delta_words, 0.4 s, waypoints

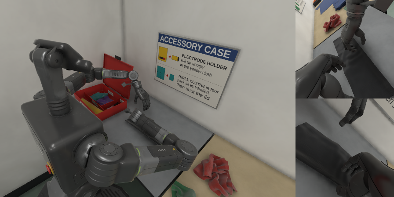R 27 706 681, 0 100 0, 66 0 75, 34, tips 15 22 125, 21 71 125, 4 71 125, -12 72 122, -28 75 110. L -22 616 831, -7 100 5, -75 -9 66, 79, tips 14 1 124, 21 -94 125, 4 -94 126, -13 -94 122, -28 -96 107. Base. Camera 1559, 3 55 83, 100 -5 0

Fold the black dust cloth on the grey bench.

R left 2 down 38 away 4 tipaway 0 close 1t500500500i500500500m500500500r500501500l500500500 L right 0 tipaway 0 open 1t500499500i500501500m500500500r500501500l501500500 B500500500
